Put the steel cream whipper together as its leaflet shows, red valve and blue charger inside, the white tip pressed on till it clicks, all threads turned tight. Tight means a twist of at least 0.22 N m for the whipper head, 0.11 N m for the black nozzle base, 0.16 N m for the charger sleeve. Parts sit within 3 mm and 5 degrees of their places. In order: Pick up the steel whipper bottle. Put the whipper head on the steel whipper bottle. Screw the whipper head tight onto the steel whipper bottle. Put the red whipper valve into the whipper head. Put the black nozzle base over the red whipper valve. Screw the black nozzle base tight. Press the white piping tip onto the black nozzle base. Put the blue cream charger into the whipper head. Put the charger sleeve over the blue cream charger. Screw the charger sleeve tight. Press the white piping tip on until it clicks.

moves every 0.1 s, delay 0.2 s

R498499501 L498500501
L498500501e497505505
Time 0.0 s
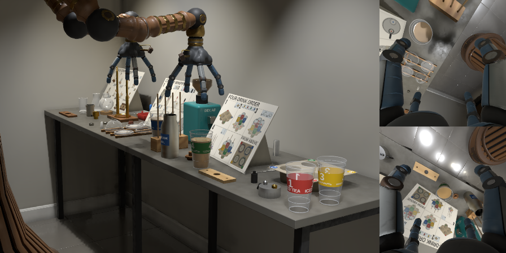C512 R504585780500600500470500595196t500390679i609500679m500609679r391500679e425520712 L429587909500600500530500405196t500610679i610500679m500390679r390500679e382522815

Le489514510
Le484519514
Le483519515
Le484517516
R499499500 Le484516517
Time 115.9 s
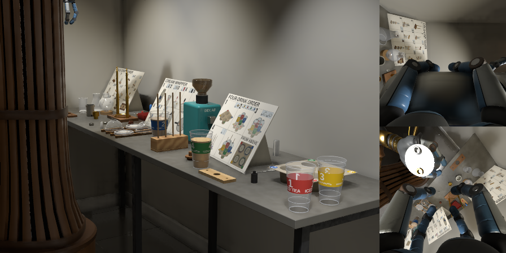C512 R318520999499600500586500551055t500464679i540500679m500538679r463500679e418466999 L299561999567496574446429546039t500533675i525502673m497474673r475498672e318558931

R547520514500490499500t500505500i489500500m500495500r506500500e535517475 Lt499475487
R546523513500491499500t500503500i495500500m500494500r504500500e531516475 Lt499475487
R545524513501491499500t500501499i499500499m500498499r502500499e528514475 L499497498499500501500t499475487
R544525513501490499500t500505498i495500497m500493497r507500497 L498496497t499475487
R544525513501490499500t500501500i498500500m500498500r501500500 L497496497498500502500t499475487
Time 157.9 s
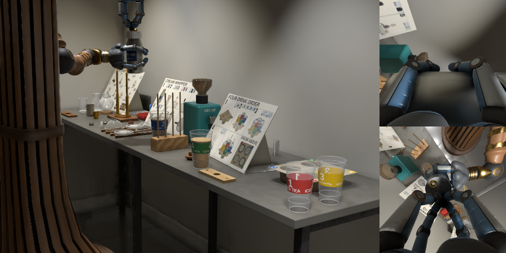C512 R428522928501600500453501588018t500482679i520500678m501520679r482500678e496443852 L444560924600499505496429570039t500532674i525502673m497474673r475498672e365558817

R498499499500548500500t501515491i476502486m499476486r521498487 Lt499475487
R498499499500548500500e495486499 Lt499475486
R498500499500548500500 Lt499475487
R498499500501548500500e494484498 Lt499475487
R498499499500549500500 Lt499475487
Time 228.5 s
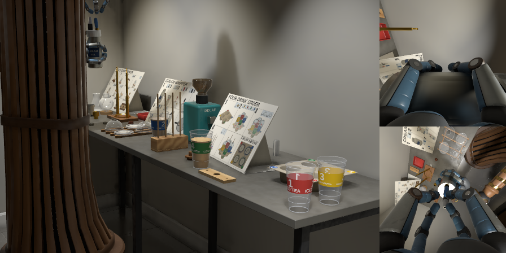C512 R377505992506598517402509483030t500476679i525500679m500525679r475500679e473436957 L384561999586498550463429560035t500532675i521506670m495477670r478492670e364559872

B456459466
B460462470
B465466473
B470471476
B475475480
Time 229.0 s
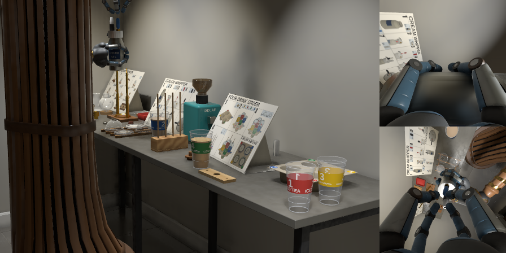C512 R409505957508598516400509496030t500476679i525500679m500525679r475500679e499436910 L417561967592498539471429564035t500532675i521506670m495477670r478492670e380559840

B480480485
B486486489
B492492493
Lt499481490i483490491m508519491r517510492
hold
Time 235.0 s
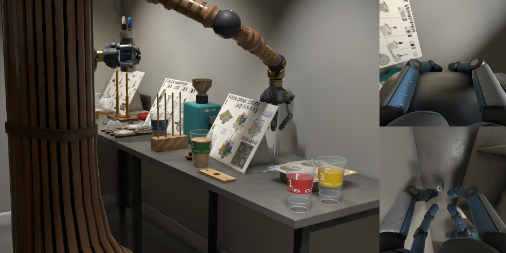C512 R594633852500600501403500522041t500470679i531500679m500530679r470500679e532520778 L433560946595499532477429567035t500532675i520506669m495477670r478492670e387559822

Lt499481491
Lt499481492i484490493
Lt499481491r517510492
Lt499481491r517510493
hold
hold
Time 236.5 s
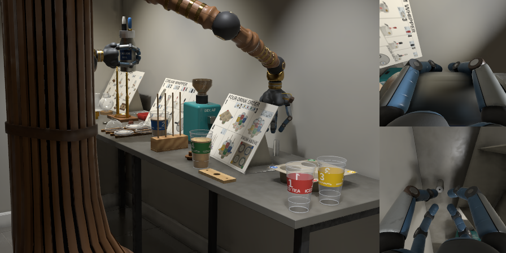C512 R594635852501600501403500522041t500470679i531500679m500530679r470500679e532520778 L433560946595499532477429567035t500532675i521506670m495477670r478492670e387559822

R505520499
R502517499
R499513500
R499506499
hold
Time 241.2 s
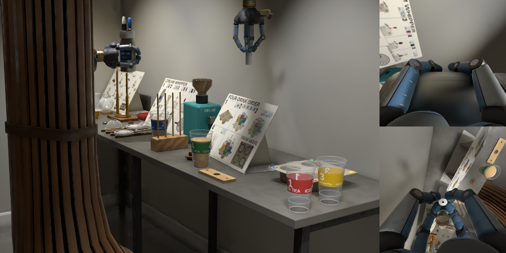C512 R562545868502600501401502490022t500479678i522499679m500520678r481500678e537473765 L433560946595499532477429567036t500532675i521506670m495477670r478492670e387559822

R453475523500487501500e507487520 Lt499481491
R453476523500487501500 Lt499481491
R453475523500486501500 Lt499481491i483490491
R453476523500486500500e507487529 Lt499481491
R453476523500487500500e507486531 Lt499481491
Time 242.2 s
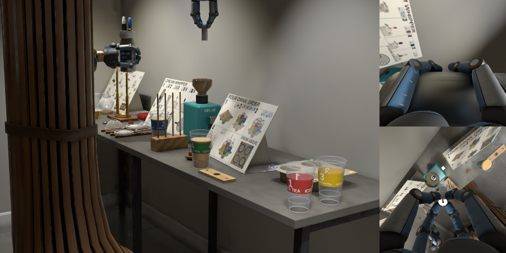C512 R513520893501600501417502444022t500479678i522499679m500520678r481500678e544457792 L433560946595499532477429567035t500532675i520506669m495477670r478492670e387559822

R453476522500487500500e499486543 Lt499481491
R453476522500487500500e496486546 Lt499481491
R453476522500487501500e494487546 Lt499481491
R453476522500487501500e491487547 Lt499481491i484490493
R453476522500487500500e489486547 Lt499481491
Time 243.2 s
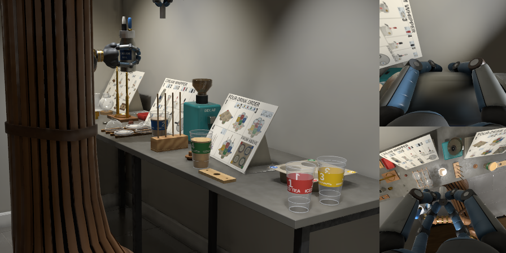C512 R463496919500600501454501411022t500479678i522500679m500520678r481500678e536439843 L433560946595499532477429567036t500532675i521506670m495477670r478492670e387559821

R450489517501488501500e475495543 Lt499481491
R450492515500488501500e473496542 Lt499481491
R449495514500488500500e471497541 Lt499481491
R448498514501488500500e469498540 Lt499481491
R449499513501488500500e469500537 Lt499481491
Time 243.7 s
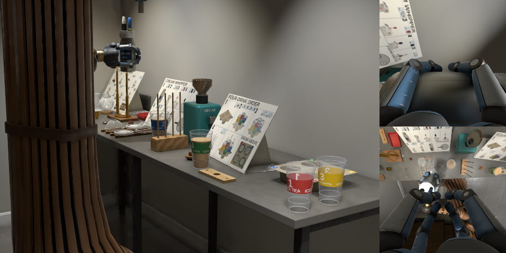C512 R436490929500600501477501403022t500479678i522500679m500520678r481500678e522433868 L433560946595499532477429567036t500532675i521506670m495477670r478492670e387559821

R457499510501490500500e473501530 Lt499481491
R467499507501493501500e479502522 Lt499481491
R482499503501496501500 Lt499481491r518511492
Lt499481490
Lt499481490
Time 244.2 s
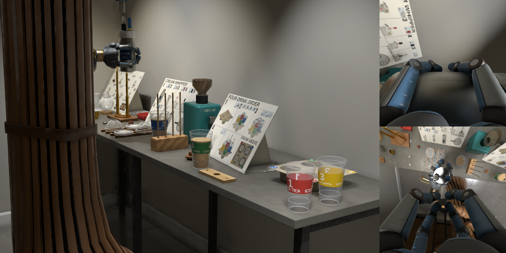C512 R414490935500600501495501400022t500479678i522500679m500520678r481500678e505432886 L433560946595499532477429567036t500532675i521506670m495477670r478492670e388559821

Lt499481491
Lt499481491
Lt499481491
Lt499481491
Lt499481491
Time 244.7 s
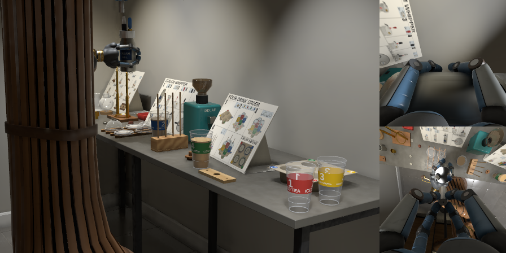C512 R414490935500600502495502400022t500479678i522500679m500520678r481500678e505432887 L433560946595499532477429567035t500532675i521506670m495477670r478492670e387559821

Lt499481491
Lt499481491
Lt499481491i483490491
Lt499481491
R498500499 Lt499481491
Lt499481491i484490492
Lt499481491
Ri479499488m499481489r519501489 Lt499481491
Lt499481491
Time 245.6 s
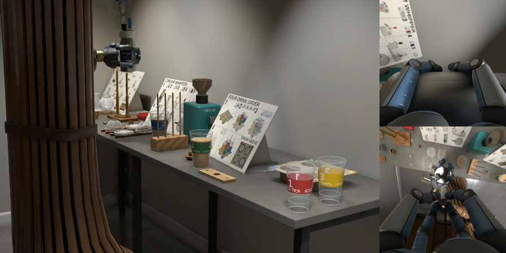C512 R414490935500600502495502400022t500479678i522500679m500520678r481500678e505433887 L433560946595499532477429567035t500532675i520506669m495477670r478492670e387559821

Lt499481491r518510492
R505502500 Lt499481491
R518506502 Lt499481491
R524509502e517511489 Lt498481491
R521509501e514508490 Lt498481491i484490493
R512509500e508507495 Lt498481491
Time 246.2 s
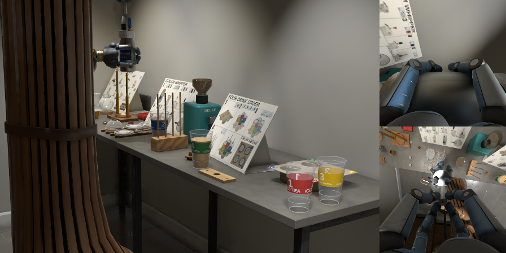C512 R419492936500600502495502400022t500479678i522500678m500520678r481500678e508434885 L433560946595499532477429567035t500532675i520506669m495477670r478492670e387559821

R503510500e504507499 Lt498481491
R498511500e501507502 Lt498481491i483490492
R497512499e501507502 Lt498481491
R498514499e502508502 Lt498481491
R499516499e502510503 Lt498481491
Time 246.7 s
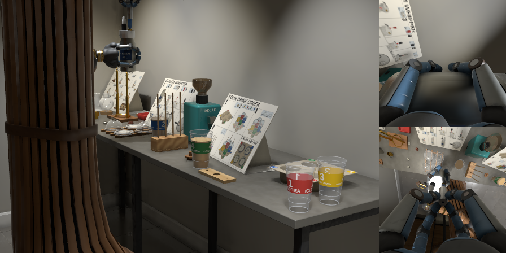C512 R424498937500600502495502400022t500479678i522500678m500520678r481500678e512438882 L433560946595499532477429567035t500532675i521506670m495477670r478492670e388559821

R499516499e502510503 Lt498481491
R499515499e500509503 Lt498481491
R498510500 Lt498481491
Lt498481491
R498500499 Lt498481491
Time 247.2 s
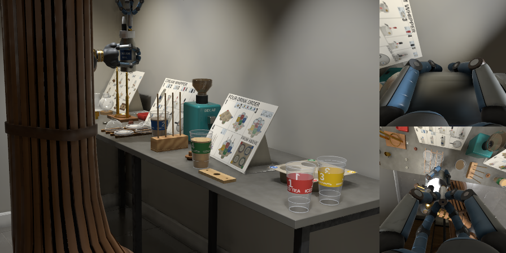C512 R424507937500600502495502400022t500479678i522500678m500520678r481500678e513442883 L433560946595499532477429567035t500532675i521506670m495477670r478492670e387559821

Lt498481491
Lt498481491
R498500499 Lt498481491
R498502499 Lt498481491
R498504499 Lt498481491
R498504499 Lt498481491
R498504499 Lt498481491
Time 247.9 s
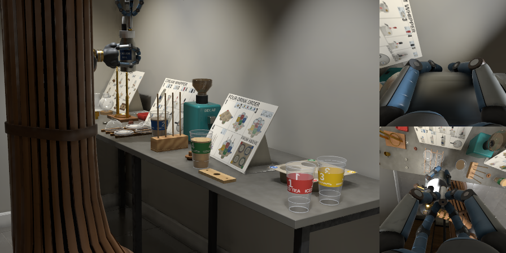C512 R424508937500600502495502400021t500479678i522500678m500520678r481500678e513443883 L433560946595499532477429567035t500532675i521506670m495477670r478492670e387559821

R498504499 Lt498481491
R498504499 Lt498481491
R498504499 Lt498481491
R498505499 Lt498481491m509519491
R498505499 Lt498481491
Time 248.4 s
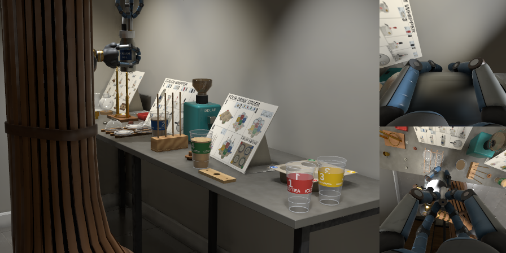C512 R424511937500600502495502400022t500479678i522500678m500520678r481500678e514445884 L433560946595499532477429567035t500532675i521506670m495477670r478492670e388559821

R498498499 L498499499500500500500t498481491i483490491
Lt498481491
Lt498481491
Lt498481491i484490492
Lt498481491
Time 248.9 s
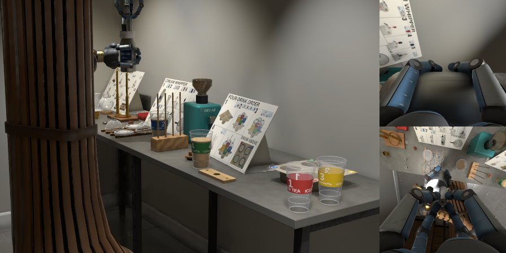C512 R424511937500600502495502400022t500479678i521500678m499520678r481500679e514446884 L433560946595499531477430567035t500532675i520506670m495477670r478492670e387559821

Lt498481491
R499499499500505500500t500512494i480498489m501481489r520501488 Lt498481491
R498499500500523500500e499494499 Lt498481491
R498499500500540500500e497485497 Lt498481491i484490493
R498498500500548500500 L498498499t498481491
R498498500501549501500e496482495 Lt498481491
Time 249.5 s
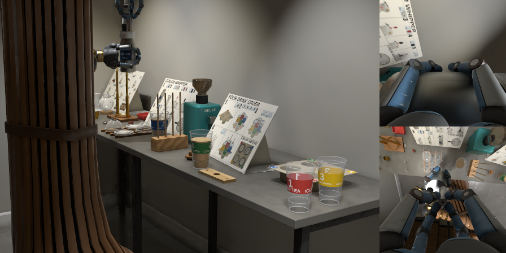C512 R424512937500600502480502402022t500479678i521499678m500520678r481500678e514444884 L433561946595499531477430567035t500532675i520506669m495477670r478492670e387559821

R498499500501549501500 Lt498481491
R499499500500549501500e495481495 Lt498481491i483490492
R499499500500549501500 Lt498481491
R499499500500549500500i480500488m499481489r519500489e493479495 Lt498481491
R498499500500549501500 Lt498481491
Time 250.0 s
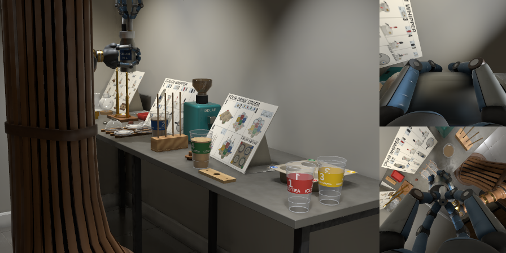C512 R424511937500600502410501456022t500479678i522499678m501520678r481501678e511434881 L433561946595499531477430567035t500532675i521506670m495477670r478492670e387559822

R499498500501549501500e491480495 Lt498481491
R500499500501550501500 Lt498481491
R500499500501551501500e490478493 Lt498481491
R499499499500551501500 Lt498481491
R499498499500550501500e488479494 Lt498481491
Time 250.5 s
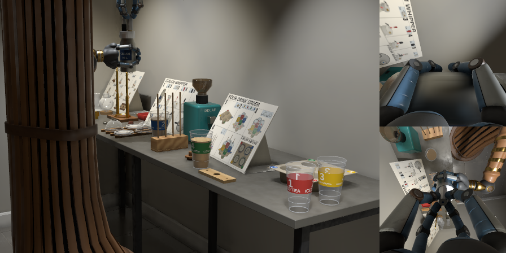C512 R424512938501600502412500547022t500479678i522499678m501520678r481500678e507422878 L433561946595499531477430568035t500532675i521506670m495477670r478492670e387559822

R499499499500548501500e491485496 Lt498481491
R500499499501547500500e497495499 Lt498481491
R500499499501547500500e501502501 Lt498481491
R500499499501547501500e502504501 Lt498481491
R499499499500547501500m498482489r519500489e502502500 Lt498481491
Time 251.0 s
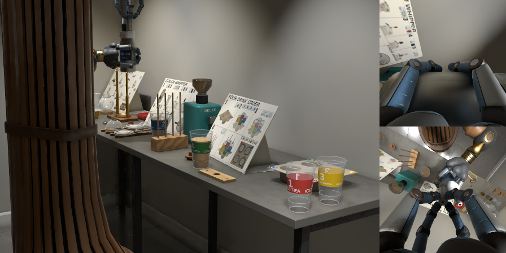C512 R424512937502600501486499599022t500479678i522499678m501520678r481500678e502413875 L433561946595499531477430568035t500532675i521506670m495477670r478492670e387559822

R499499498500547501500e501502500 Lt498481491
R499499498501547501500e502502500 Lt498481491
R498499498501547500500e502502500 Lt498481491
R498499498500546500500e501502501 Lt498481491
R498499498500546501500e501503501 Lt498481491
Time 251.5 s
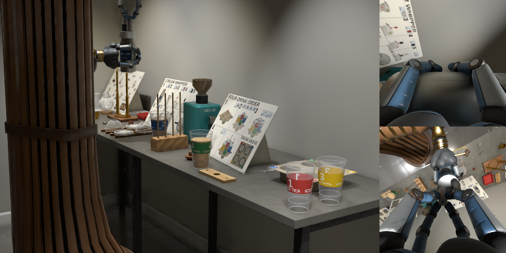C512 R425512937501600500569499573021t500479678i522499678m500520678r481500678e503413874 L433561946595499531477430567035t500532675i521506670m495477670r478492670e387559821

R498499499501547501500e502502500 Lt498481491
R499499499501536500500e501502501 Lt498481491
R499499499500517500500t500513493i480501489m499483491r519500489 Lt498481491
Lt498481491
Lt498481491
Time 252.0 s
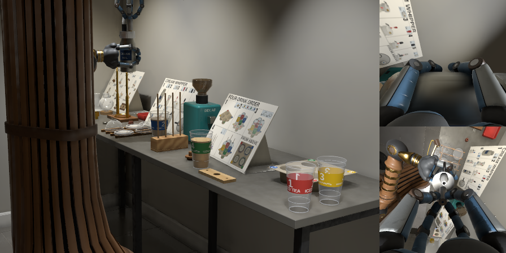C512 R425512937500600500600500499021t500478678i522499678m500519678r481500678e503413874 L433561946595499531477430567035t500532675i521506670m495477670r478492670e387559822

Lt498481491
Rt500507497i490500495m499491496r510500495 Lt498481491
Rt500499500i499500500m500499500r501500500e504508503 Lt498481491
R498497499i501500500m500501500r499500500e506512504 Lt498481491r518511492
R498495499t500499500i502500500m500502500r499500500e506512504 Lt498481491
R499494499500488499500t500499499i501500499r499500499e507514505 Lt498481491
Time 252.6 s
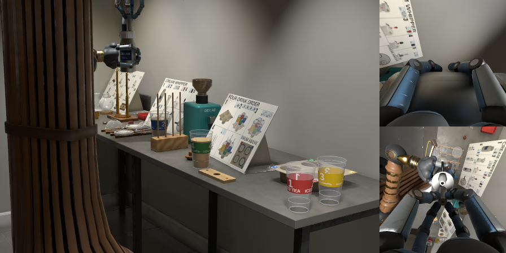C512 R425512937500600500600500496023t500478679i522499678m500520678r480499679e504414875 L433561946595499532477430567035t500532675i521506670m495477670r478492670e387559821

R498494499500467499500t500500499e510520507 Lt498481491
R498496499500454499500i499500500e511524508 Lt498481491
R498499499500450499500i500501500m500501500r497500500e510525509 Lt498481491
R498500499500450500500m500502500r497501500 Lt498481491i483490491
R498500499500450500500i501501500e507524508 Lt498481491
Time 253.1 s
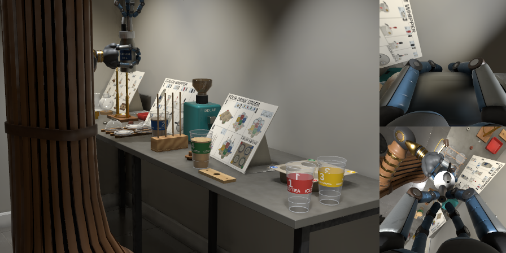C512 R425509937501600501589499545027t500476678i524499678m500522678r478499678e509425878 L433561946595498532477430567035t500532675i521506670m495477670r478492670e387559821

R498500499500450499500t500499501 Lt498481491
R497499499500450499500i501500501r499500501e503521509 Lt498481491i484490492
R497499499500451499500 Lt498481491
R497499499500451499500m500501500e502520508 Lt498481491
R498500499500451499500 Lt498481491m508519491
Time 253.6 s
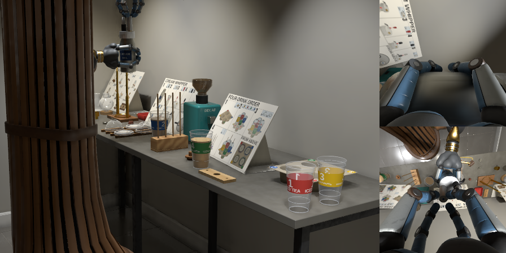C512 R425509937500600501524499597029t500475679i524500678m500524678r475500678e512435881 L433561946595498532476430567035t500532675i520506669m495477670r478492670e387559821

R498499499500451499500e500518507 Lt498481491
R498500499500452499500e500513505 Lt498481491
R498499500500454499500e499506503 Lt498481491i484490493
R498499499500456499500 Lt498481491
R498499499500456499500e500513505 Lt498481491
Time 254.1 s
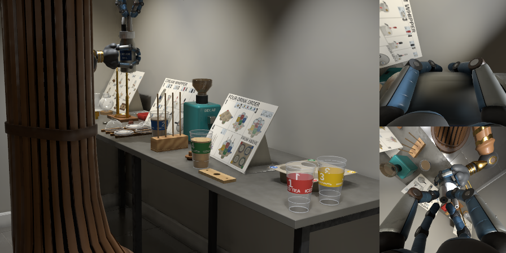C512 R424509937500600501436499577030t500475679i525500679m500525678r475500679e514445884 L433561946595498531476430567035t500532675i520506669m495477670r478492670e387559821

R498500499500454499500 Lt498481491
R498499499500453499500e499513505 Lt498481491i483490492
R498499499500453499500 Lt498481491
R497499499500453499500 Lt498481491
R497500499500453499500e499514505 Lt498481491
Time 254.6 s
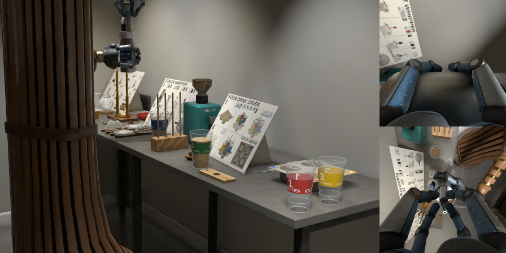C512 R424509937500600501400500492030t500475679i525500679m500525679r475500679e514453886 L433561946595498531476430567035t500532675i521506670m495477670r478492670e387559821

R498500499500453499500 Lt498481491
R498499499500453499500e499513504 Lt498481491
R498499499500452499500 Lt498481491
R498500499500452499500e499511503 Lt498481491
R498502499500453499500 Lt498481491
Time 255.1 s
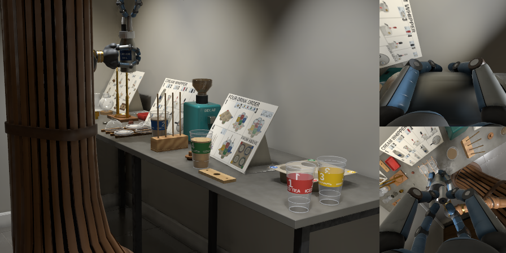C512 R424509937500600501437501422030t500475679i525500679m500525679r475500679e513459888 L433561946595498531476430567035t500532675i521506670m495477670r478492670e387559821

R498503499500464499500e499508502 Lt498481491
R498504499500483500500e502499498 Lt498481491
R498503499501496500500t500505500i494500500m500496501r506500500e503492496 Lt498481491
R498502499e501490497 Lt498481491
R498501499500500500500t500506500m500495500r503500500e501489497 Lt498481491
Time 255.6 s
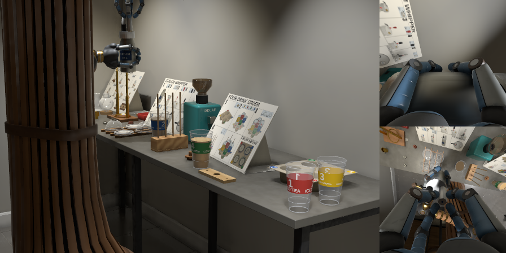C512 R424511937500600501502501400030t500475679i525500679m500525679r475500679e513462889 L433561946595498531476430567035t500532675i521506670m495477670r478492670e387559821

Ri498500499m500499499r500500499e502489496 Lt498481491
R499500499500511500500t500505497i491500495m500491495r510500495e501487496 Lt498481491
R499500499500530500500t500510494i484500491m500483491r519500491 Lt498481491m508519492
R498499499500543501500t500513492i481500489m500479488r522499488e501488496 Lt498481491
R498499499501547501500t500514492i479500488m499478488r523499488 Lt498481491
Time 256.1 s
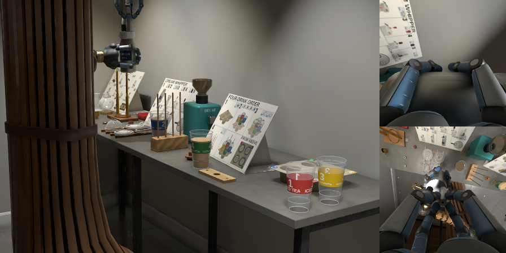C512 R424511937501600501496501400024t500480680i520500679m500523679r477500679e514456887 L433561946595498531476430567035t500532675i521506670m495477670r478492670e387559821

R499499499501548500500i479501488r522499488e500486496 Lt498481491m508519491
R499500499500548500500 Lt498481491
R498500499500547501500e499486496 Lt498481491
R498500500500546501500e499493498 Lt498481491
R498499500500544500500 Lt498481491
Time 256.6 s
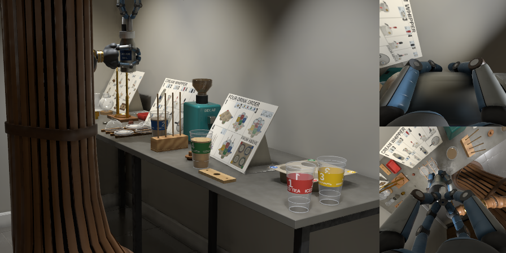C512 R424511937501600501421502439021t500481678i520500679m500521679r479500679e514448885 L433561946595499531477430567036t500532675i521506670m495477671r478492670e387559821

R498500499500544500500 Lt498481491
R498500499501546501500 Lt498481491
R499500499501548501500e499484494 Lt498481491
R499499499500549501500 Lt498481491
R498499499500549501500e497483495 Lt498481491
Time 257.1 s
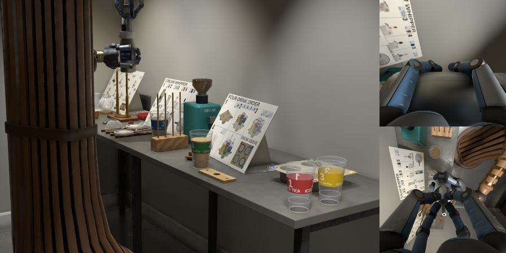C512 R424511937501600501402500520021t500481678i520500679m501521679r479500679e513443884 L433561946595498531477430567036t500532675i521506670m495477670r478492670e387559822

R498500499500550501500 Lt498481491
R499500500500550500500e495481495 Lt498481491r517510492
R499500500500550500500 Lt498481491
R498499500501550501500e494480494 Lt498481491
R498500499501549501500 Lt498481491
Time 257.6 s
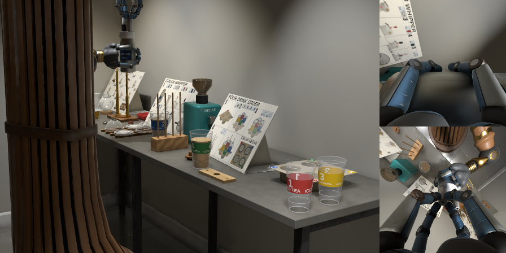C512 R424511937501600501459499591021t500481678i520500679m501521679r479500679e511432881 L433561946595499531477430567036t500532675i521506670m495477670r478492670e387559822

R499500499501549501500e492479493 Lt498481491r517510493
R499500499500550501500 Lt498481491
R499499499500550501500i479502488m497480489e490479493 Lt498481491i483491491
R499500499501549501500 Lt498481491
R499500500501548500500 Lt498481491
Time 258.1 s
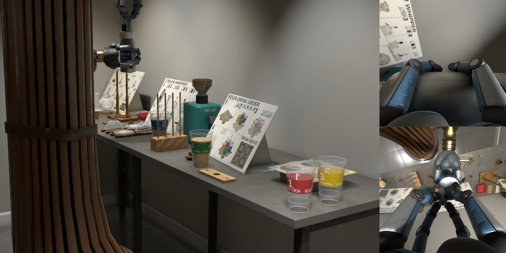C512 R424511937501600501550499587021t500481678i520500679m501521679r479500679e506420877 L433561946595499531477430567036t500532675i521506670m495477670r478492670e387559822

R498499499500547501500e495493498 Lt498481491i484490492
R498500499501547501500e500500500 Lt498481491
R499500499501539500500e502503501 Lt498481491
R499500499500520500500 Lt498481491
R499500499 Lt498481491i484490493
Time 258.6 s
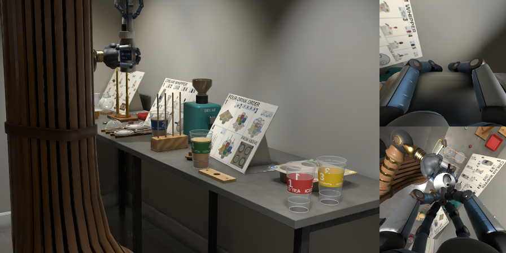C512 R424511937501600501599499513021t500481678i519500679m500521679r479500679e502413874 L433561946595499531477430567036t500532675i520506669m495477670r478492670e387559821

Lt498481491
Lt498481491
Rt500507496i489501494m499488494r512500494 Lt498481491r518511492
Rt500501500i499500500m500499500r501500500e504508503 Lt498481491
R498498499t500499500i501500500m500501500r499500500e506512505 Lt498481491
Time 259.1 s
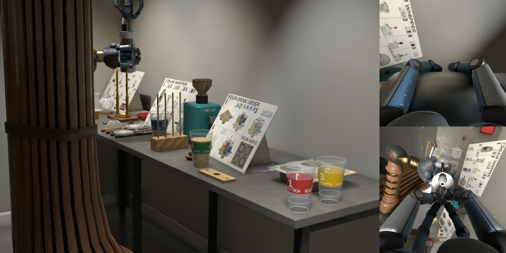C512 R424511937501600501600500496021t500481678i519500679m499521679r479500679e503413875 L433561946595499532477429567036t500532675i521506670m495477670r478492670e387559821

R499496499t500499500i501500500m500502500r499500500e507512504 Lt498481491
R499494499500490500500t500499499i502500499m500502499r499500499e507513504 Lt498481491
R498495499500470499500t500498499i503500499m500503499r498500499e509518506 Lt498481491
R498496499500456499500m500502500e510523508 Lt498481491
R498498499500451499500e509525509 Lt498481491
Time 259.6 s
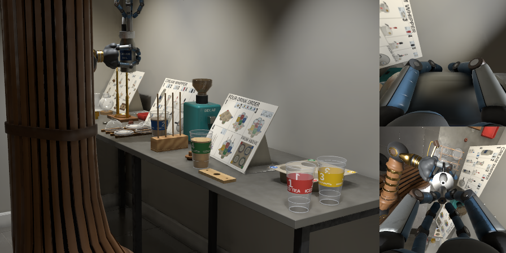C512 R424510937500600501600500508025t500478679i521500678m499523679r477499679e505418876 L433561946595499532477429567036t500532675i521506670m495477670r478492670e387559821

R498499500500451499500t500499500 Lt498481491
R498500499500450499500r500501500e507524509 Lt498481491
R498500499499450499500i501500501 Lt498481491
R497500499499451499500m501500500e504521508 Lt498481491r518510492
R498500499500451499500 Lt498481491
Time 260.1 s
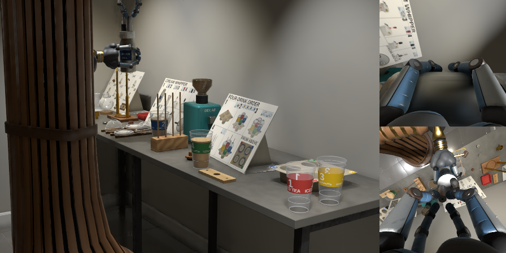C512 R424509937500600501553499585029t500476678i524500678m499525679r475500679e511430880 L433561946595498531476430567036t500532675i521506670m495477670r478492670e387559821

R498499499500450499500t500499501e503520507 Lt498481491
R498499499500450499500 Lt498481491
R498499499500451499500e501519507 Lt498481491
R498500499500453499500 Lt498481491m508520491
R498500500500454499500e500507503 Lt498481491
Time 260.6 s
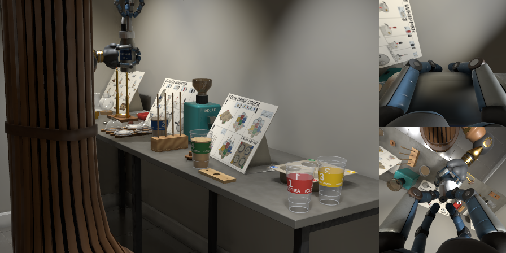C512 R424509937500600501462499593030t500475679i525500679m500525679r475500679e513442883 L433561946595498531476430567036t500532675i521506670m495477670r478492670e387559821

R498500499500455499500 Lt498481491
R498499499500456498500e500510504 Lt498481491
R498499499500455499500 Lt498481491
R498499499500453499500e499513505 Lt498481492
R498500499500453499500 Lt498481492
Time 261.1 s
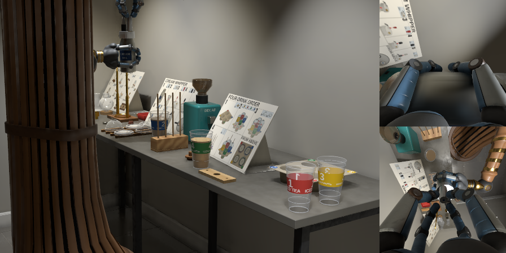C512 R424509937501600501405500531031t500475679i525500679m500525679r475500679e514448885 L433561946595498531476430567036t500532675i521506670m495477671r478492670e387559821

R498500499500453499500 Lt498481491
R498500499500453499500e499516505 Lt498481491
R498499499500452499500 Lt498481491
R498499499500452498500e499512504 Lt498481491
R498499499500453499500 Lt498481491
